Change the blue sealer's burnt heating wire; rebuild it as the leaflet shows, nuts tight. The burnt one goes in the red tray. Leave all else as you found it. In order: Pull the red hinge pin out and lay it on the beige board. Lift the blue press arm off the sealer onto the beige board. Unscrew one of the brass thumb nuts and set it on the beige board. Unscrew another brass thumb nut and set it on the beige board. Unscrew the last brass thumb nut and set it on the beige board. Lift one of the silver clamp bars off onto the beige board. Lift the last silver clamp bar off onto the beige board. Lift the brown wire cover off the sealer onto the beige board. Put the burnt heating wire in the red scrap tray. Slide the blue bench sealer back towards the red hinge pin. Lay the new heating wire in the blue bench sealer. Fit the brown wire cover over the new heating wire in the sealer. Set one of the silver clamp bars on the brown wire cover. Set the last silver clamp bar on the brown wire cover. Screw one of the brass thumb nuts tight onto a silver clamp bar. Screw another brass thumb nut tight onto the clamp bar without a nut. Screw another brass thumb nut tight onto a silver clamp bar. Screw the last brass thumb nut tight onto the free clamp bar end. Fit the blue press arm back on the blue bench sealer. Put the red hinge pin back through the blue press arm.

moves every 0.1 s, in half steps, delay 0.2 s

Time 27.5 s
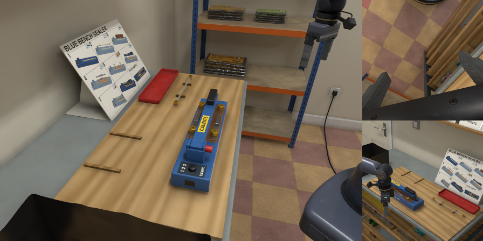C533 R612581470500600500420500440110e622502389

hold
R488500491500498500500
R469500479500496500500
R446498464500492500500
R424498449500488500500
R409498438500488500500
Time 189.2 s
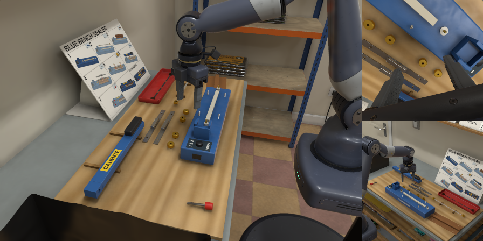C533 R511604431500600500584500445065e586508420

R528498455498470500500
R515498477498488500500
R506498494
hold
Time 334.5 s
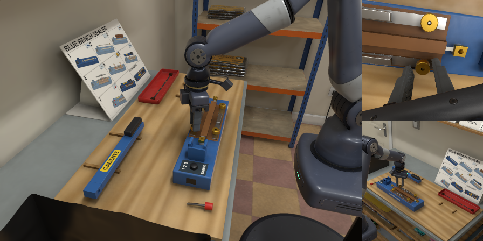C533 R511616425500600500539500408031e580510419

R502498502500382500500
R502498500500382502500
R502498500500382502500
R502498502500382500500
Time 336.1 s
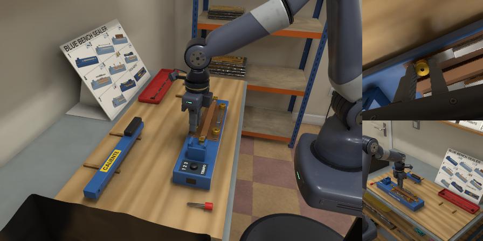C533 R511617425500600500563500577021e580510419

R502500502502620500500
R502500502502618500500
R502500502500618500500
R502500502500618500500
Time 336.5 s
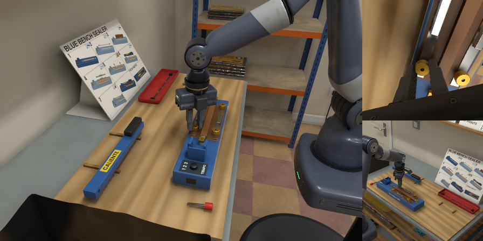C533 R511617425500600500599500510021e580510419

R504500502500618498500
R504500502500618498500
R504500502500618500500
R504498502500620500500
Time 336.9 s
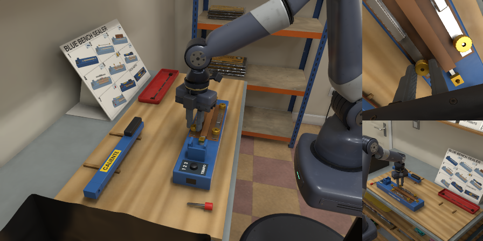C533 R511617425500600500571500429021e580510419

R504500502500618498500
R504500502500618498500
R504500502500616500500
R504500500500620500500
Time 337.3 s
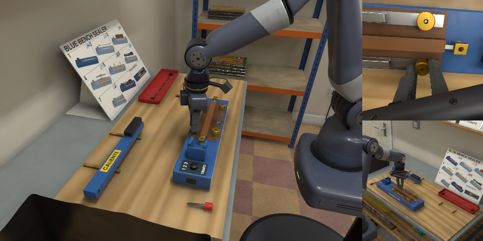C533 R511617425500600500489500401021e580510419

R504500500500618500500
R504500500500618500500
R504500500500618500500
R504500500500618500500
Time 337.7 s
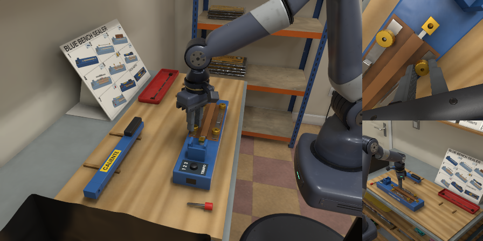C533 R511617425500600500415500447021e580510419

R504500500500616500500
R502500500500618500500
R502500500500618500500
R502500500500616500500
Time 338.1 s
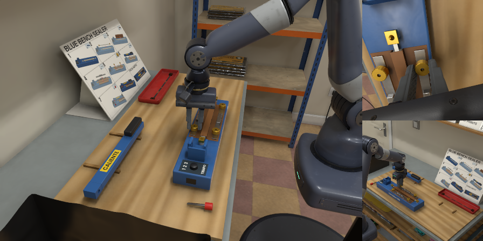C533 R511617425500600500406500534021e580510419

R502500500500618500500
R502498500500610500500
R502498500500568500500
hold
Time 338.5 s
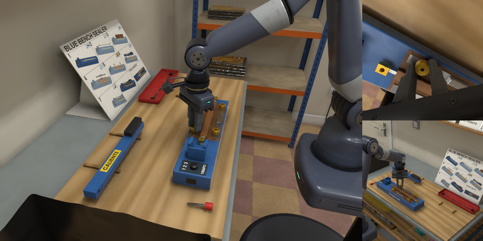C533 R511617425500600500467500594021e580510419

hold
hold
R502498500500500500510
hold
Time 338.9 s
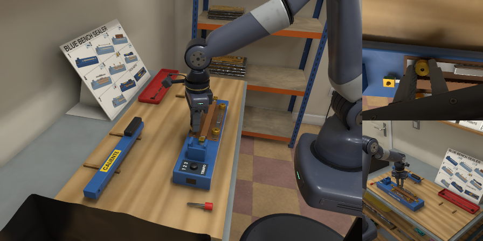C533 R511617425500600500486500599021e580510419

hold
hold
R500498502498476500500
R500492502498434500500
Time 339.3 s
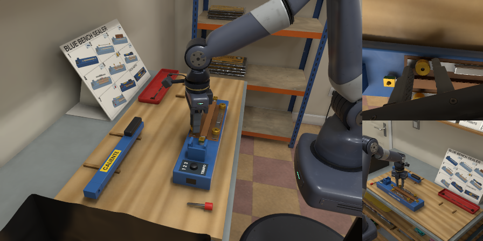C533 R511617425500600500486500599031e580510419

R502492502500406500500
R502494500500398500500
R502498500500398500500
R502498500500398500500
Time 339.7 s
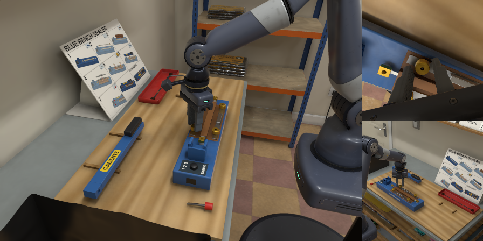C533 R511616425500600500438500578031e580510419

R502498500500398500500
R502498502498398500500
R502500502498396500500
R502500502500396500500
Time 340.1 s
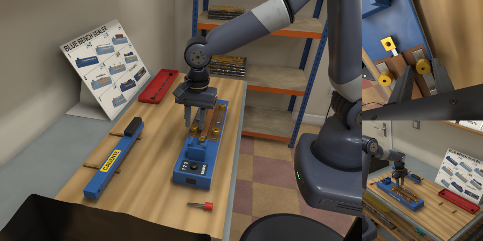C533 R511616425500600500401500512031e580510419

R502500500500396500500
R502498500500398500500
R502500500498396500500
R500506500498396500500
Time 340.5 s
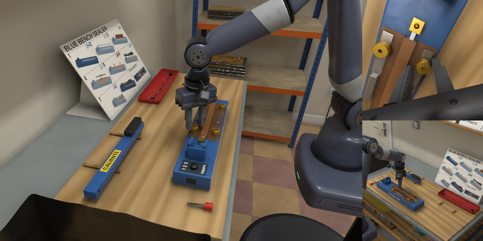C533 R511616425500600500421500438031e580510419

R500508502500420500481
R502504502500462500500
hold
hold
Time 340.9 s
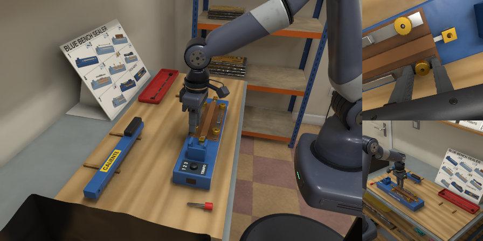C533 R511617425500600500475500403022e580510419

R502500500500524500500
R502500500500566500500
R502500500500596500500
R502500502500602500500
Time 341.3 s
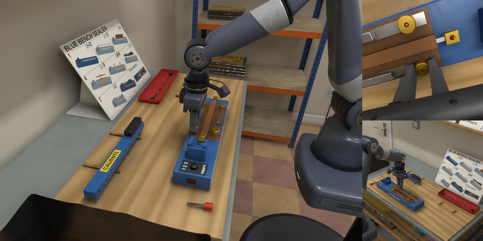C533 R511617425500600500463500407021e580510419

R502500502500602500500
R502500502500604500500
R502498502502602500500
R502498502502604500500
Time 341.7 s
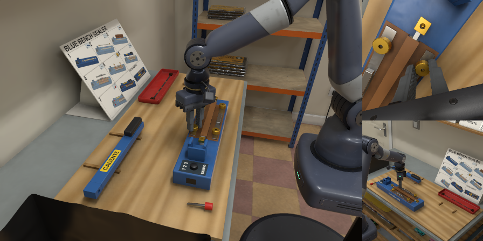C533 R511617425500600500408500460021e580510419

R502498502500604500500
R502498502500604500500
R502498502500604500500
R502498502500606500500
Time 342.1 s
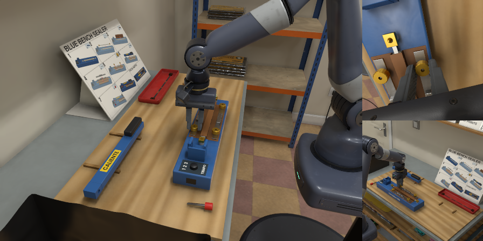C533 R511617425500600500407500536021e580510419

R502498500500604500500
R502498500500604500500
R502498500500584500500
R502498500500542500500
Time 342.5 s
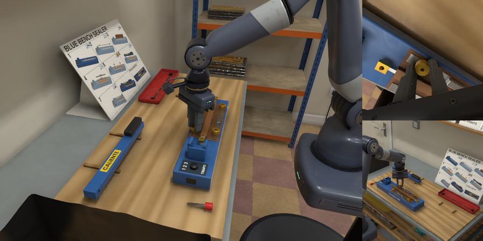C533 R511617425500600500459500591021e580510419

hold
R502500500500502500500
hold
hold
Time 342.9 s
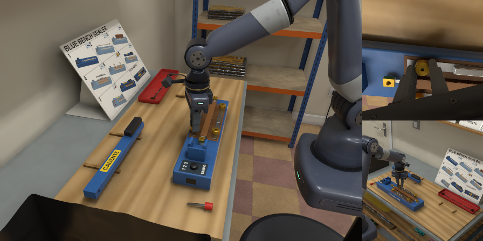C533 R511617425500600500486500599021e580510419

R502498500500500500512
hold
hold
hold
hold
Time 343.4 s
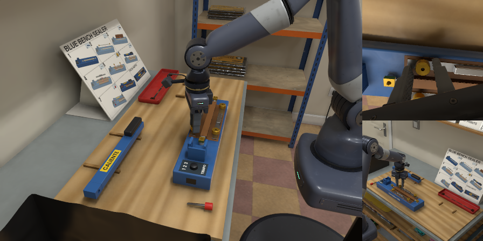C533 R511617425500600500486500599033e580510419

hold
R500480502500492500500
R498462500500478500500
R484464495500444500500
R467478489500410500518
R459492488500394500500
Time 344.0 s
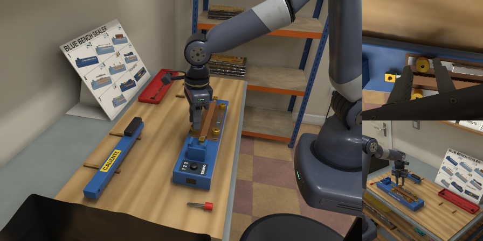C533 R510612425500600500473500596033e581510418

R455496486498390500500
R455498486498392500500
R455500488500394500500
R455500488500390500500
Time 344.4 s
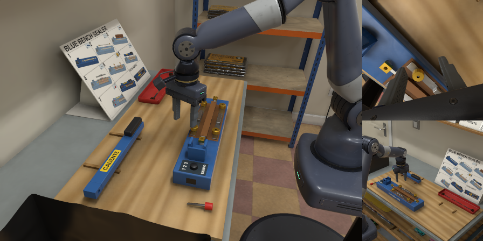C533 R500610421500600500408500539051e574513417

R455500486498390502500
R457498486498392502500
R457498486500392500500
R455500486500392500500
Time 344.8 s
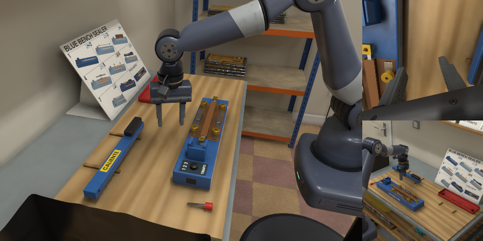C533 R489611418500600500409500458051e567519416

R455500486500390500500
R455498486500392502500
R455498486498392502500
R457498488498392500500
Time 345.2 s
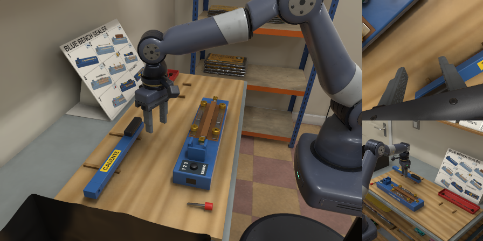C533 R480611416500600500460501408051e559526415

R457500488500392500500
R455500486500392502500
R455498486500392502500
R457498486500392500500
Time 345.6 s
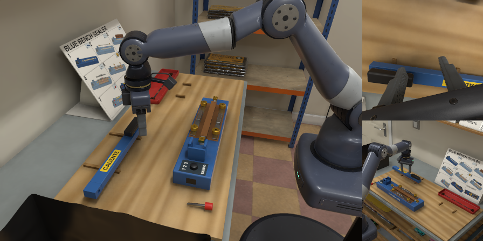C533 R470611413500600500540500408051e551534413

R459502488500396500500
R465510490498426500500
R476516493498458502500
R488514497500480502500
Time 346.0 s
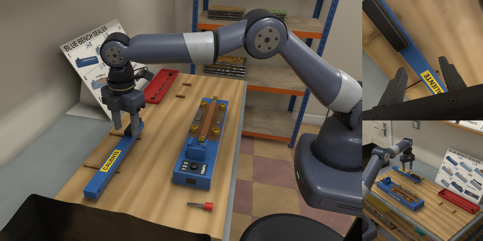C533 R460611410501600500593500463051e543546412

hold
hold
hold
R502516502
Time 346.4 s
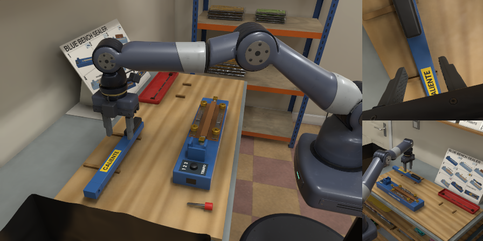C533 R458614409500600500597500476051e542549411

R502534502
R502544502
R502540502
R502534502
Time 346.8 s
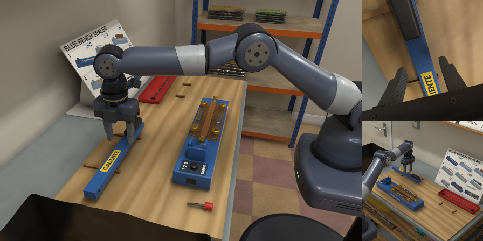C533 R457620409500600500597500476051e541550411

R502526502
hold
R502502500
R502498500
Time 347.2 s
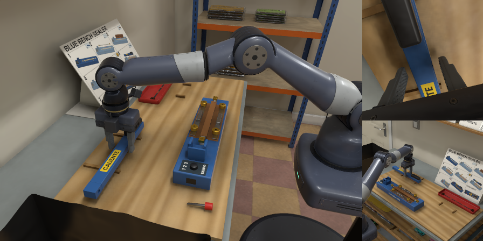C533 R457626409500600500597500476051e541552411

R502498502500500500470
hold
hold
hold
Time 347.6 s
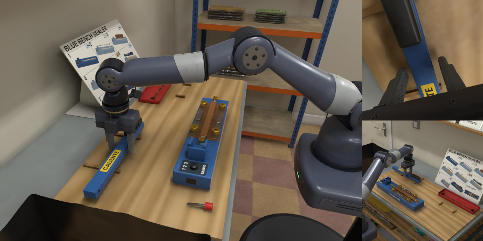C533 R457626409500600500597500476041e540552411

hold
hold
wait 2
R502480500
R502456500
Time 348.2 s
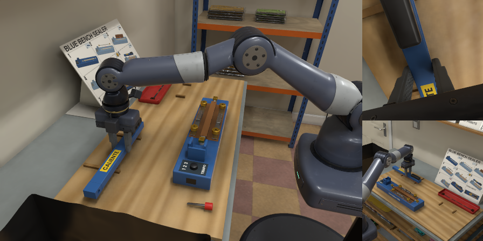C533 R457626409500600500597500476031e540552411

R504424502
R512404505
R535404516
R561418529
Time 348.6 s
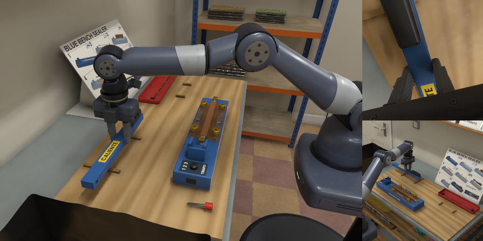C533 R458612409500600500597500475031e543547412

R584444538
R598468542
R604484545
R602490545
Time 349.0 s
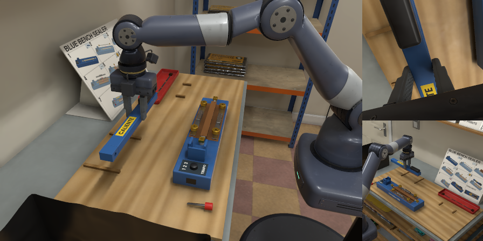C533 R475600416500600500597500476031e558526415

R604494545
R604496547
R604496547
R602496545
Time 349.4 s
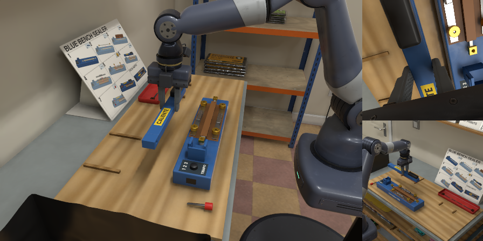C533 R498600426500600500597500476031e577512419

R596496542
R584500536
R557512525
R531522513
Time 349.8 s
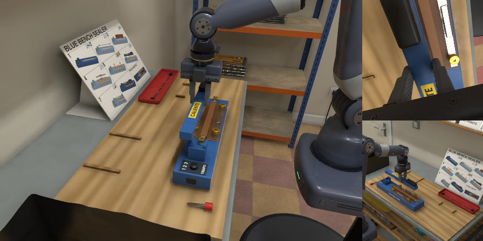C533 R519600435500600500597500476031e593505421

R512516505
R502504502
hold
hold
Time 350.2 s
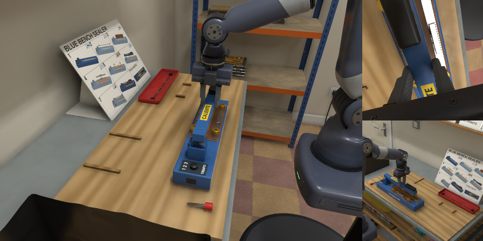C533 R523604437500600500597500476031e594504421

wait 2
R502508500
R502518500
R500522502
R500522502
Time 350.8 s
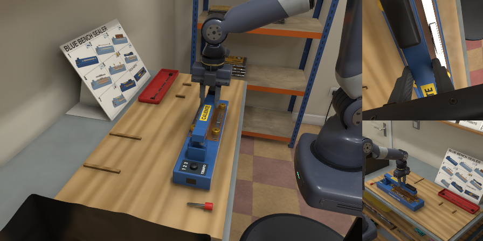C533 R523606436500600500597500476031e593505421

R502524500
R504522500
R502510500
hold
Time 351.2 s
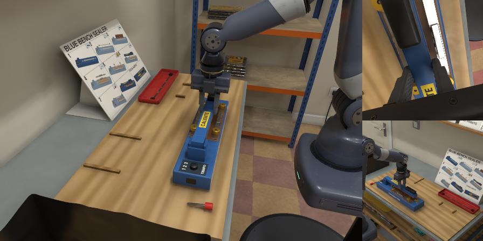C533 R522612436500600500597500476031e590506422

hold
R502498502
R502500502500500500520
hold
R502498500
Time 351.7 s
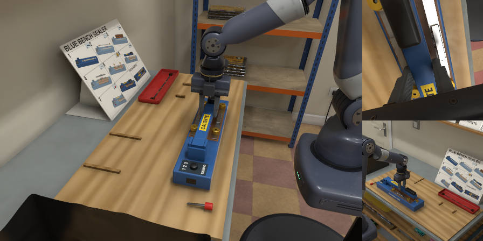C533 R522613437500600500597500476038e590506422

hold
R500498500
hold
hold
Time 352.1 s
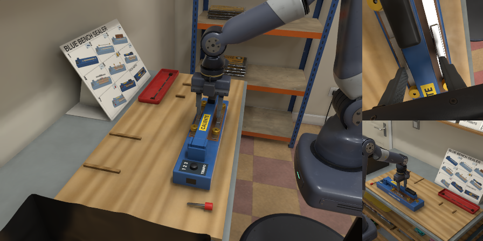C533 R522612437500600500597500476051e590506422

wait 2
R502476500500504500500
R502450494500510500482
R501436468502528500500
R497438436504546500500
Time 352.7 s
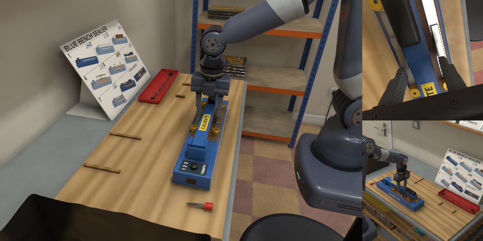C533 R522609436500600500596500473051e593505421

R496458406504554498500
R495482390502556496500
R495494382502558496500
R495500382502558498500
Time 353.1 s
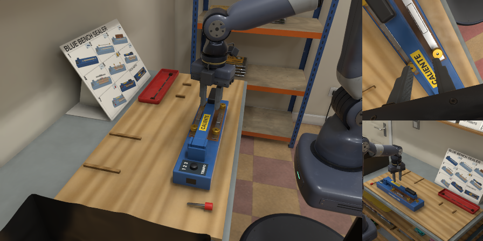C533 R521598417502600503578500438033e596503415

R497502380502558498500
R497502380502558496500
R495504382500558496500
R495510384500556496500
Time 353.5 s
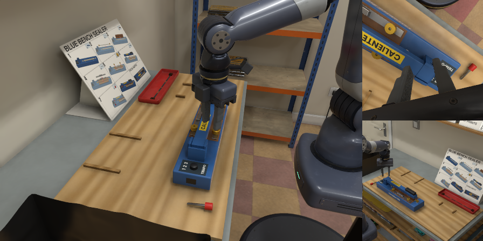C533 R520598394505600504549501413033e591506407

R497528388500556496500
R498550400500558496500
R497574434498556496500
R498590466498550496500
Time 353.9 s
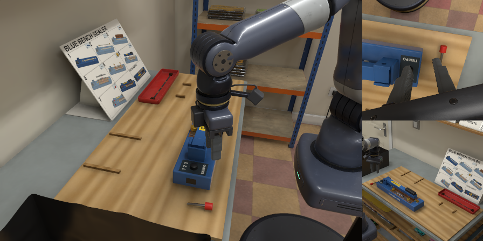C533 R518602369509600502508501400033e583511397

R500578490498534498500
R502556498498518500500
R502528502
hold
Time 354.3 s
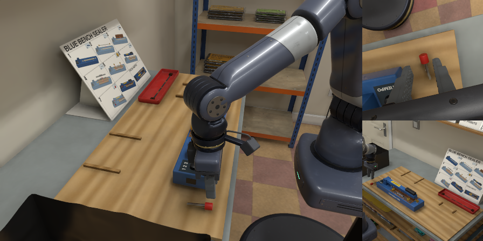C533 R518619361512599498477501403033e575516393

hold
hold
R500514502
R500530504
